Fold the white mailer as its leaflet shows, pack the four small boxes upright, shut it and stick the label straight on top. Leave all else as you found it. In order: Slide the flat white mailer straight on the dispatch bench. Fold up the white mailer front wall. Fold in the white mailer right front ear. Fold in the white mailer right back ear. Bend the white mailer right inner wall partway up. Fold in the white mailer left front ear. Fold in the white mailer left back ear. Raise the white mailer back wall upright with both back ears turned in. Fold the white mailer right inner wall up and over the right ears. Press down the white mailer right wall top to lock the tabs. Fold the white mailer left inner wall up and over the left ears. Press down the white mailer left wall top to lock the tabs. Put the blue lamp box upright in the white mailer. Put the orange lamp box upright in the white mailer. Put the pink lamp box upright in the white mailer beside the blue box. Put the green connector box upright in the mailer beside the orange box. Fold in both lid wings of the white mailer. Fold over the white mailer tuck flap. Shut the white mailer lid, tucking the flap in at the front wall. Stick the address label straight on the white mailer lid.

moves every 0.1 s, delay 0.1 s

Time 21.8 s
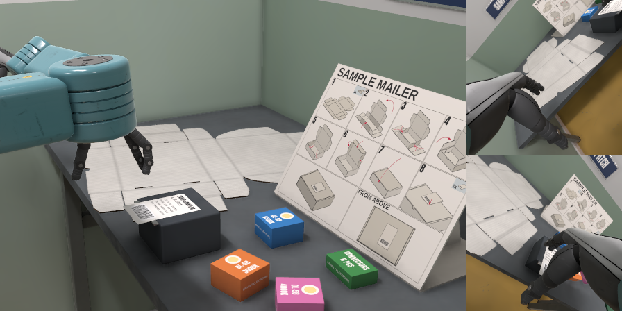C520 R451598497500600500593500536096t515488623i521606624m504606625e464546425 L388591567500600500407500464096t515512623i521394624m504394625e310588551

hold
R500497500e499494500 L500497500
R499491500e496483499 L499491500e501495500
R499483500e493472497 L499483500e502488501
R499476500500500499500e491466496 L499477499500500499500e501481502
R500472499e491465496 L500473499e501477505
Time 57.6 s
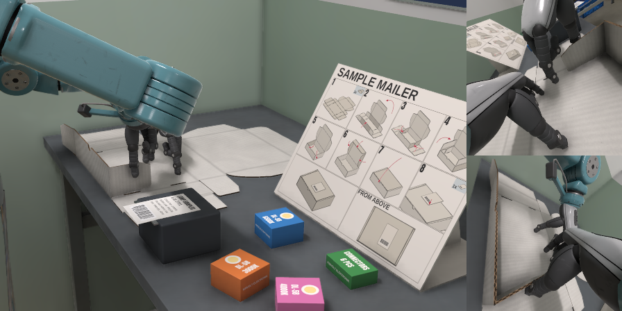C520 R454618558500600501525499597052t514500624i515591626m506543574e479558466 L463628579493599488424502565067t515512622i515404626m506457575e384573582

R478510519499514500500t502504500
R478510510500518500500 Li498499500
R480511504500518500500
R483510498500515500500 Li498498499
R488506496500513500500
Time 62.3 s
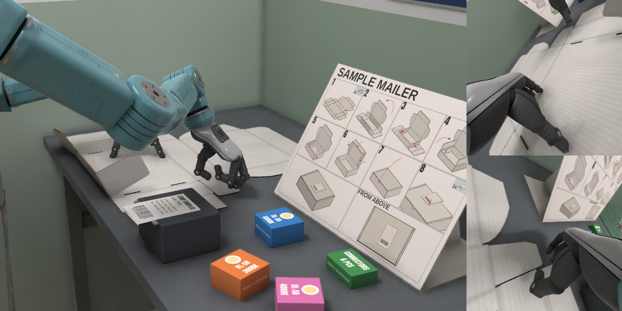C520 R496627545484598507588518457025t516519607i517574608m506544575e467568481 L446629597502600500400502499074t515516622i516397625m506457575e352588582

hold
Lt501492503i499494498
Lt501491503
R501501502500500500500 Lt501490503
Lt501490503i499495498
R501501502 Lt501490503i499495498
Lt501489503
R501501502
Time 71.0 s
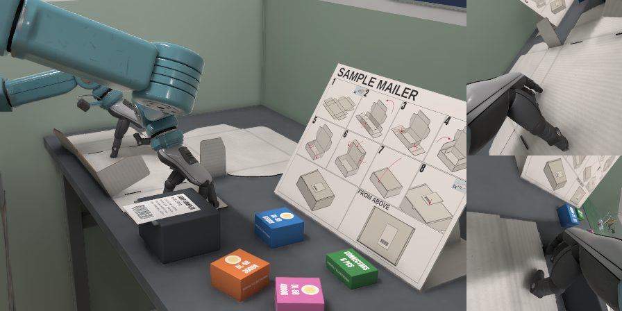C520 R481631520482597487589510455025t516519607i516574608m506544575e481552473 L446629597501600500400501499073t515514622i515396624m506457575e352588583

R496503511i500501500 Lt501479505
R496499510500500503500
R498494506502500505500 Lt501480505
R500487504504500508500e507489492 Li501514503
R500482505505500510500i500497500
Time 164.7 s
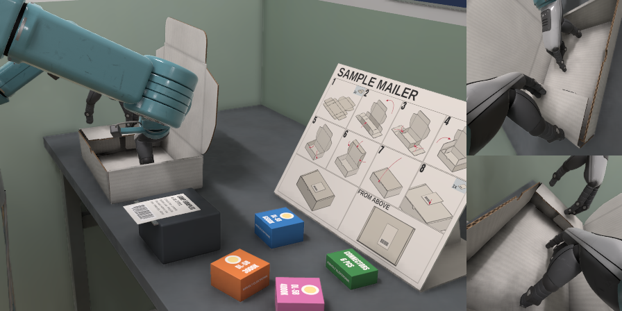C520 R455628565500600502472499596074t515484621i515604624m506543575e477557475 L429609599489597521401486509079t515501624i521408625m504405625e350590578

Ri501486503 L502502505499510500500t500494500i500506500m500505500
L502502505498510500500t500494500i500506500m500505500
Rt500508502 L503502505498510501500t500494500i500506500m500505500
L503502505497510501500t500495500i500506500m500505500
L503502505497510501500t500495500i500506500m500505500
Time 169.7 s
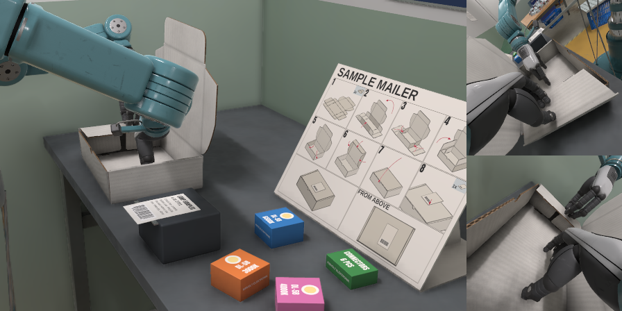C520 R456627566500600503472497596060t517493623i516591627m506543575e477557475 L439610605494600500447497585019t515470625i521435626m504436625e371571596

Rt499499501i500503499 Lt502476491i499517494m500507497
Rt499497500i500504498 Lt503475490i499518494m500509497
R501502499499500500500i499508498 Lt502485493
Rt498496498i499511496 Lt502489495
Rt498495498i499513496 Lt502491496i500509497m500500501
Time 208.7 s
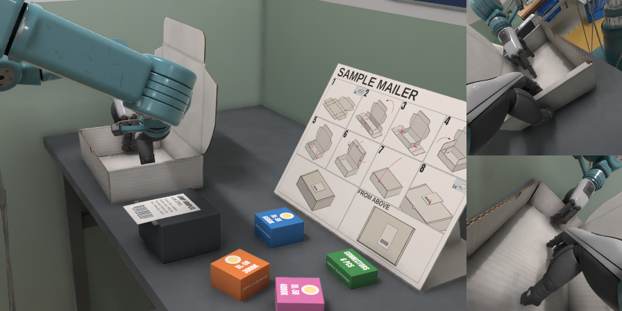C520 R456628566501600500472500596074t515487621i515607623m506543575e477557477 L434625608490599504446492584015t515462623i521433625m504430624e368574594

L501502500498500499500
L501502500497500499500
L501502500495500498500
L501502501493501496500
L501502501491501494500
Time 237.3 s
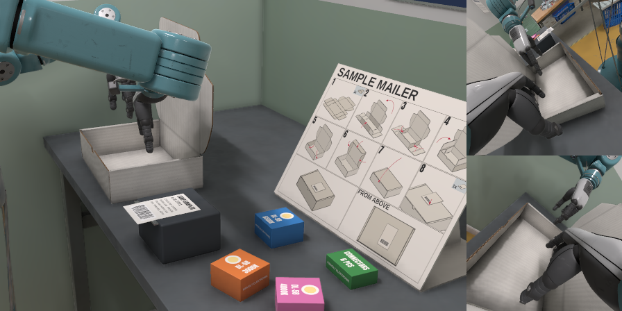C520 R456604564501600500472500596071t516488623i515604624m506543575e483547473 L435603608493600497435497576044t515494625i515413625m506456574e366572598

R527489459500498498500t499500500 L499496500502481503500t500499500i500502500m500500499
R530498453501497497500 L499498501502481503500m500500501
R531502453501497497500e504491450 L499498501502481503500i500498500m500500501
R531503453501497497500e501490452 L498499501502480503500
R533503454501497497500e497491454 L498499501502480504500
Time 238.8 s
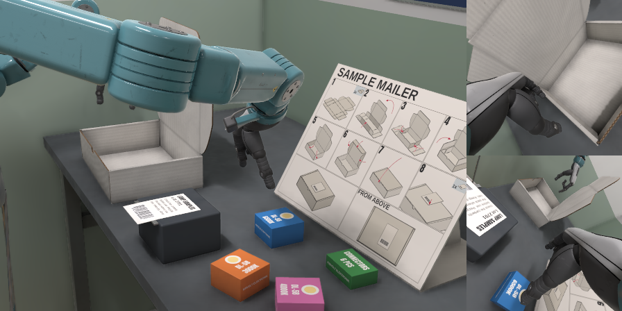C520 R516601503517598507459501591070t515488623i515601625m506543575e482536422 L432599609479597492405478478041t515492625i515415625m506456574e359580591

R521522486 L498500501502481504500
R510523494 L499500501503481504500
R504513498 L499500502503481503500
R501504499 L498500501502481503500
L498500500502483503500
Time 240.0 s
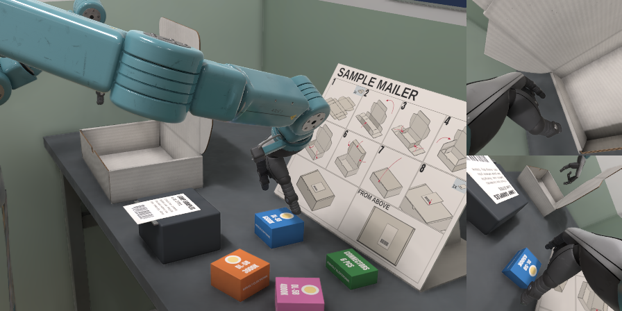C520 R524610498519598508458501591070t515488623i515601625m506543575e482539425 L431599610476596486430473433041t515492625i515415625m506456574e364581587

hold
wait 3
Ri501504499m500500508
Ri504505499m499508527
Ri505504499m498535545
Ri504502500m498557539
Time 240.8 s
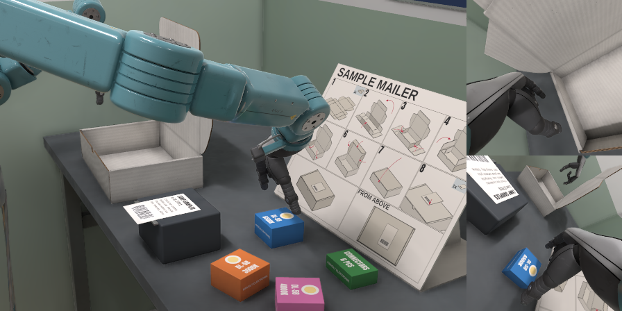C520 R524610498519598508458501591071t515488623i517604624m506544586e482539425 L430599610476596486430473434041t515492625i515415625m506456574e364582587

Rm499553520
Rm501526504
Rm501511500
Rm500505500
R500505500500499500500t500504501i500492501m500496499
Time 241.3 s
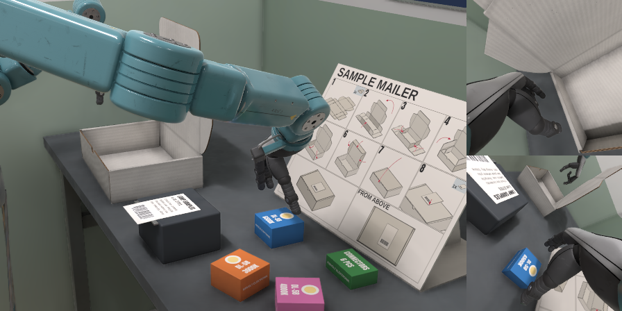C520 R524610498519598508458501591096t515488623i521606624m504603626e482539425 L430599610476596486430473434041t515492625i515415625m506456574e364582587

R499516501i500491501m500496499
R499525501t500505501i501493501m500496500
R500527500501500499500t500507500i501495500m500494500
R500525500t500506500i500495500
R500522499t500505500i500495500m500495500
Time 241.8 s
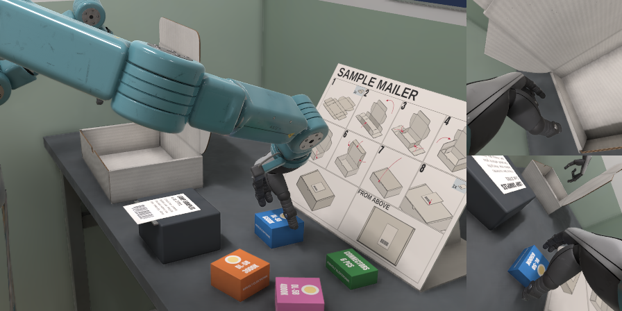C520 R524619498519598509457500590088t515494624i521596625m504599625e482544427 L430599610476596486430473434041t515492625i515415625m506456574e364582587

R500516500t500506500i500495500m500495500
R500508500t500506500i500495500m500495500
Rt500506500i500495500m500495500
R500500500t500506500i500495500m500495500
Rt500506500i500495500m500495500
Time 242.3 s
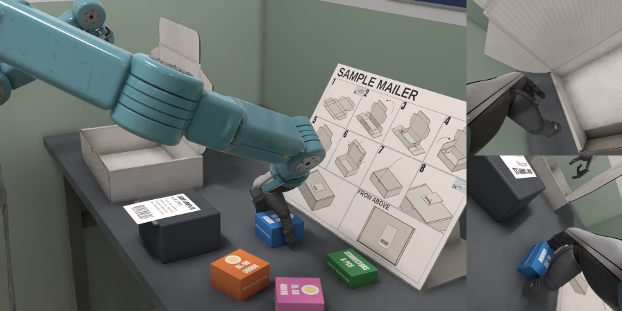C520 R524625498519598509457500590071t515504624i521588625m504590625e482548430 L430599610476596486430473434041t515492625i515415625m506456574e364582587

Rt500505500i500495500m500495500
Rt499500500i499500500m500495500
Ri500501500m500495500
Rt500506500i500497500m499500500
Rt501512500i500493500m500499500
Rt501517500i500491500m500498500
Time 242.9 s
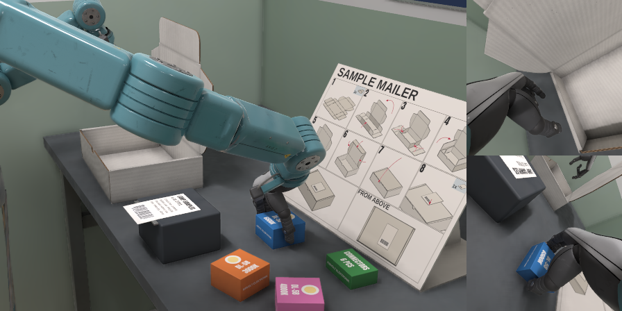C520 R524625498519598509457500590064t515506624i521585625m504584625e482548430 L430599610476596486430473434041t515492625i515415625m506456574e364582587

Rt501514499m500496499
R500495500t501514499i500490499m500495499
R500482500
R500467500t500513499
R499454501e503476487
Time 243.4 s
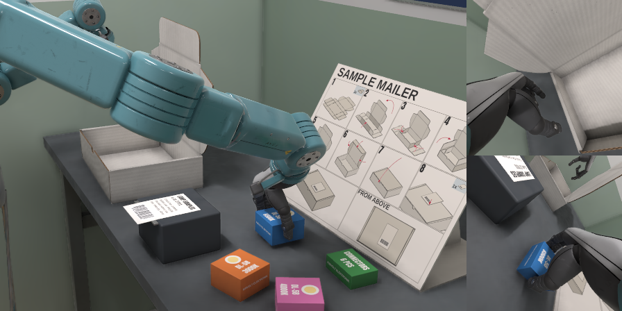C520 R524622498519598509457500590060t516509624i521584625m504585625e482546428 L430599610476596486430473434041t515492625i515415625m506456574e364582587

R493451505e502473486
R480457513e500478487
R467470521
R459485528
R455497531
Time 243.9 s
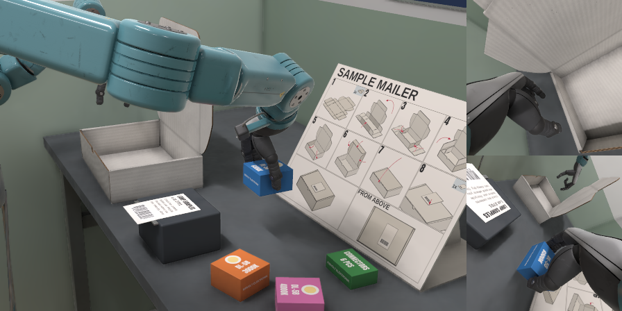C520 R516601503520598509457501590060t515509624i521584625m504584625e482535421 L430599610476596486430473434041t515492625i515415625m506456574e364582587

R453501532 L500500500
R452500531
R452500531
R454500533e508503522
R456501536500500501500 L500500500
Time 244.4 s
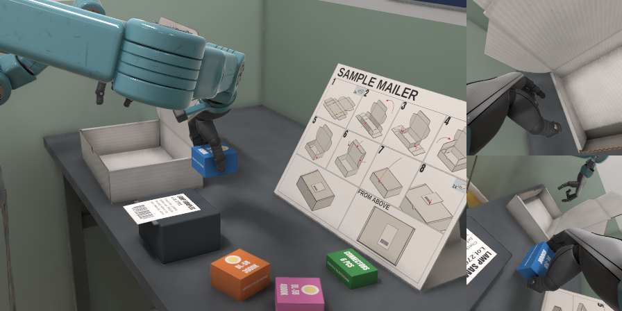C520 R491600519520598509457501590060t515509624i521584625m504584625e484536426 L430599609476596486430473434041t515492625i515415625m506456574e364582587

R459501539
R463500542
R468500545
R473500549
R477501551e497509554 L500500500
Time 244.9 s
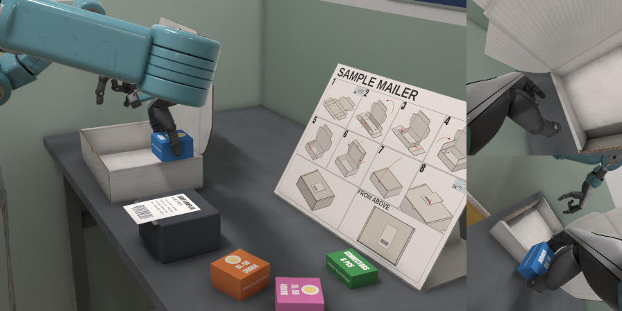C520 R470601540519598508457501590060t515509624i521584625m504584625e487541446 L430599609476596486430473434041t515492625i515415625m506456574e364582587

R480500553e494505554
R482500553e490504554
R482500553e486504553
R482501553e482503552
R482502553e477502551
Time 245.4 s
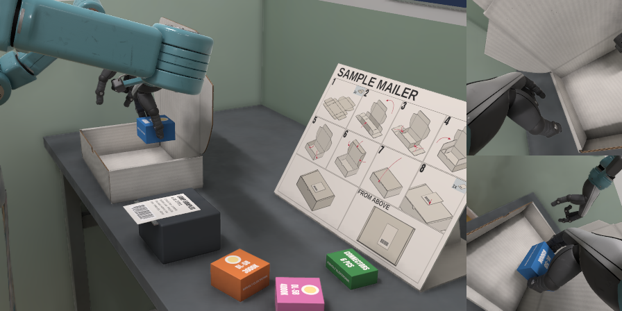C520 R459601568519598508457501590060t515509624i521584625m504584625e483544475 L430599609476596486430473434041t515492625i515415625m506456574e364582587

R484509548
R488526536
R493542522
R498548509
R501543501
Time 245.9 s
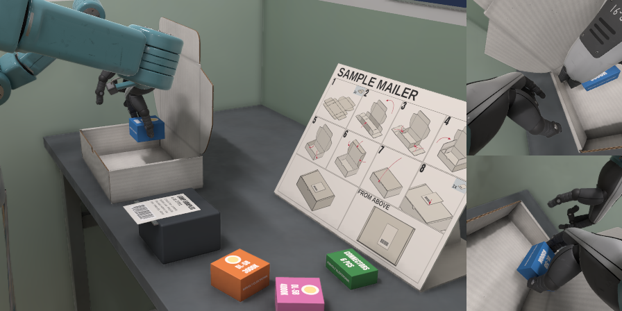C520 R451611590519598508457501590060t515509624i521584625m504584625e469550496 L430599610476596486430473434041t515492625i515415625m506456574e364582587

R502531498
R501517499
R501507500
R500502500
hold
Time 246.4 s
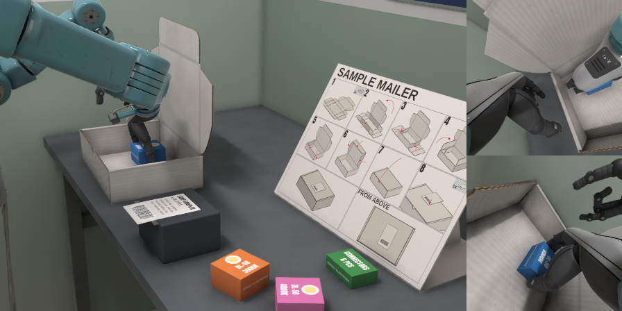C520 R452625590519598509457500590060t515509624i521583625m504584625e464557497 L430599609476596486430473434041t515492625i515415625m506456574e364582587

hold
Rt501508500i499495500m500497500
Rt500501500i500499500m500499500
Rt500499500i500501500m500501500
Rt500499500i500501500m500502500
Rt500499500i500502500m500502500
Rt500498500i500502500m500503500
Rt500493500i500508500m500507500
Rt500488500i500512500m500512500
Rt500489500i500512500m500511500
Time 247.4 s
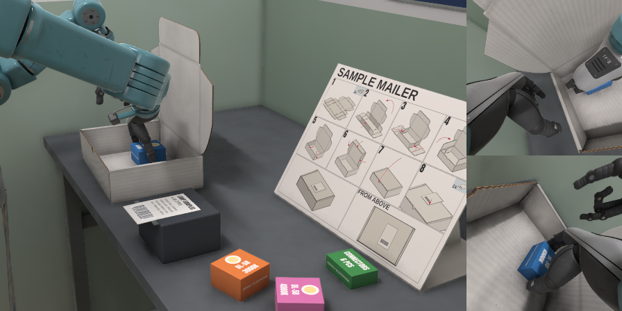C520 R452625590519598508457501590070t515504624i521589625m504589625e464557497 L430599609476596486430473434041t515492625i515415625m506456574e364582587

Ri500506500
hold
hold
R500495500
R500482500
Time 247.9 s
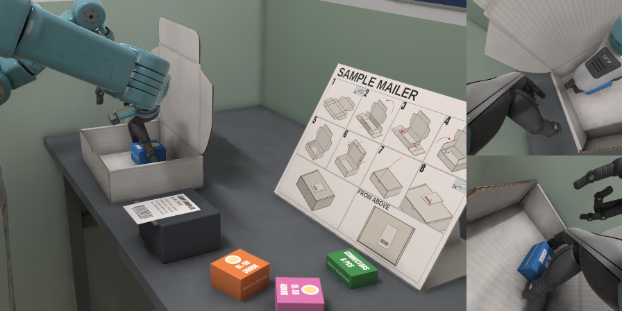C520 R452625590519598509457501590092t515493624i521600625m504600625e464557497 L430599609476596486430473434041t515492625i515415625m506456574e364582587

R500467500e513482498
R501455499e517475497
R503454492
R510464476500498500500
R517478460500497500500
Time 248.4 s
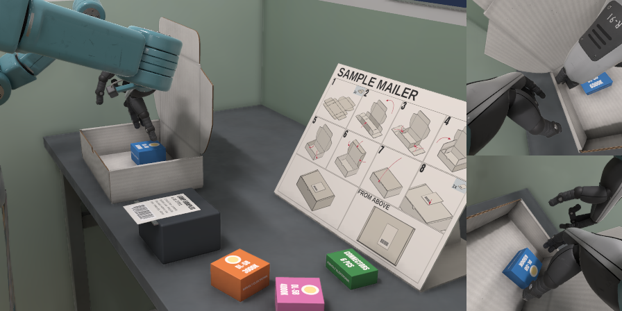C520 R452608589519598509457500590092t515493624i521600625m504600625e471548495 L430599610476596486430473434041t515492625i515415625m506456574e364582587

R521490451500496501500
R521498448499496501500
R521502447499496500500e519494448
R521502447500496500500
R522501447500496500500
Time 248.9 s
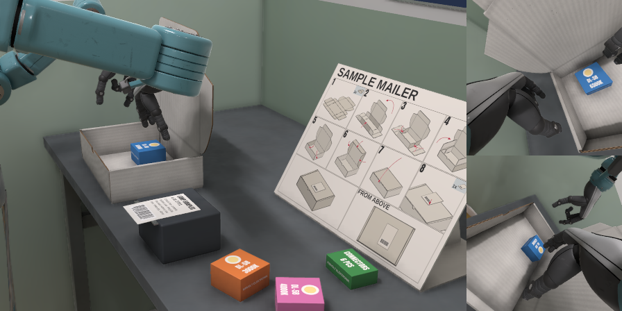C520 R462602564519598510451500587092t515493624i521600625m504600625e484544471 L430599609476596486430473434041t515492625i515415625m506456574e364582587

R522501447499495501500
R522501447499495501500
R521501447499496500500
R521501447499496500500
R522501448500496500500e492488453
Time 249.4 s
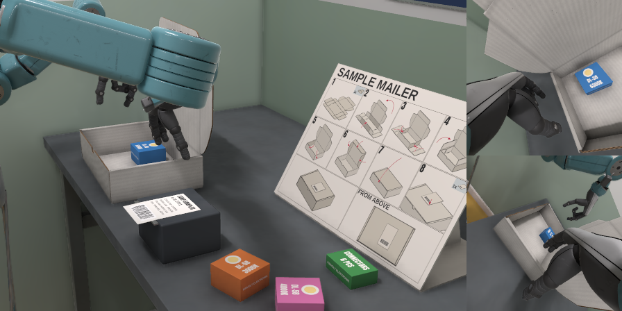C520 R474602536518598512444500583092t515493624i521600625m504600625e487541442 L430599609476596486430473434041t515492625i515415625m506456574e364582587

R522500448500496500500
R522500448499496500500
R521501448499496500500
R522501448500496500500
R522500447499496500500
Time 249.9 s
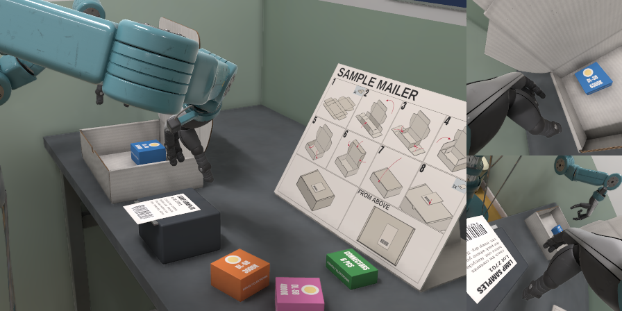C520 R486602509517598513438500579092t515493624i521600625m504600625e480535418 L430599609476596486430473434041t515492625i515415625m506456574e364582587

R522500448499496500500
R521501448500496500500
R521501448500496500500
R522500448499495500500
R521502449499495500500
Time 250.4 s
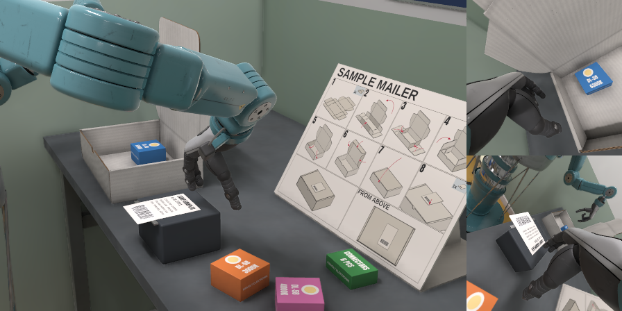C520 R497602481516598514433500574092t515493624i521600625m504600625e472529404 L430599609476596486430473434041t515492625i515415625m506456574e364582587

R520507453500496500500
R516514462
R510521476499498500500
R505522489
R502513496
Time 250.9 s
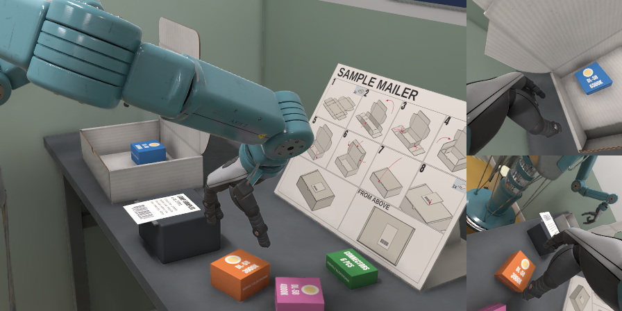C520 R506607459514598515428500570092t515493624i521600625m504600625e469528401 L430599609476596486430473434041t515492625i515415625m506456574e364582587

R500504499
hold
hold
R500511499t501504500i500496500m500495500
R500522498t501505500i500495500
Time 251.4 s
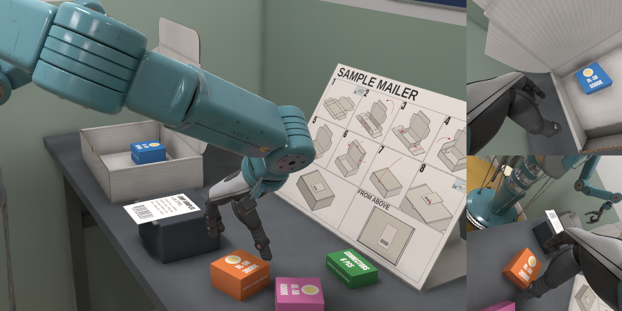C520 R507611458514598515428500570092t515493624i521600625m504600625e470530401 L430599609476596486430473434041t515492625i515415625m506456574e364582587

R500527499i500495500m500494500
R500525500t500504500i500496500m500495500e506508509
R500521500t500505500i500495500m500495500
R501516500t500505500i500495500m500495500
R500510499t500504500i500496500m500495500
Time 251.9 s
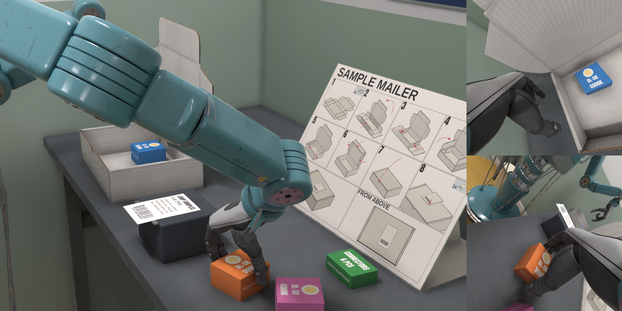C520 R507623458514598515428500570077t515501625i521592625m504592625e472534405 L430598609476596486430473434041t515492625i515415625m506456574e364582587

R500504500t500504500i500495500m500495500
Rt500504500i500495500m500495500
Rt500504500i500495500m500495500
Rt500504500i500495500m500495500
Rt500502500i500499500m500499500
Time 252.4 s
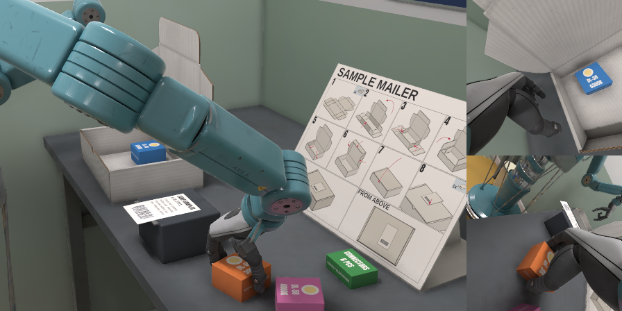C520 R507626458514598514428500570063t516506624i521584625m504584625e473536406 L430599609476596486430473434041t515492625i515415625m506456574e364582587

Rt500508500i500497500m500499500
Rt500513500i500494500m500498500
Rt500514500i500492500m500496500
R500497500t500514499i500490499m500494499
R500486500
R500473500
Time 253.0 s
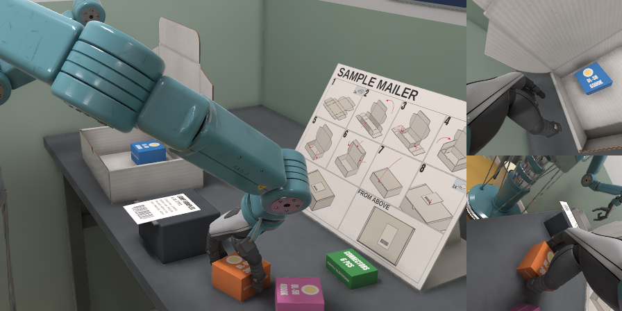C520 R507625458514598514428500570060t515508625i521583625m504584625e473535406 L430599609476596486430473434041t515492625i515415625m506456574e364582587

R500459501
R498452504
R494455516500501500500
R489464529500502500500
R484479541500504500500
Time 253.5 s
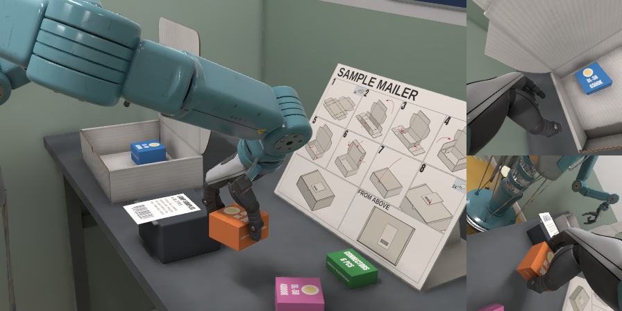C520 R505603462515598514429501570060t515508624i521583625m504583625e469527400 L430599609476596486430473434041t515492625i515415625m506456574e364582587

R481492548501505500500
R480499551501505500500
R480501551501505500500
R480501551500505500500e516509521
R480500551500505501500e517508524
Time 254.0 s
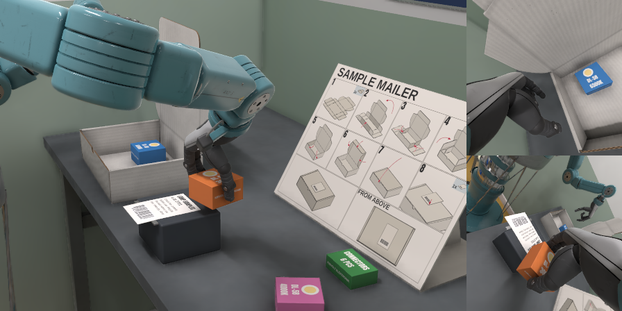C520 R495600487517598513435501576060t515508624i521583625m504583625e472530405 L430599609476596486430473434041t515492625i515415625m506456574e364582587

R480500551501505500500e518508529
R480501551501505500500e517511531
R480500551500504500500e517512535
R480500551500505500500e515512537
R479500550501505500500e514508541
